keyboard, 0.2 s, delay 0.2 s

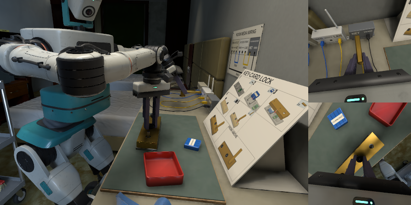R -3 286 627, 0 100 0, -87 0 -48, 24. L 185 240 1005, 57 82 -5, -9 0 -100, 21. Base. Camera 344, 1 30 95, 100 -4 0

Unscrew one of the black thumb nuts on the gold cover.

R> r1 q24 x10 L> x10
